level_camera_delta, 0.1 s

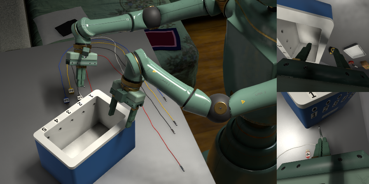R -223 1167 1207, -8 81 -58, -87 -34 -35, 1. L -60 1094 967, -28 91 -30, 73 -1 -68, 70. Camera 1302, 0 71 71, 100 0 0

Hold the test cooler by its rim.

R500499500500500500499 L500500500500500500500
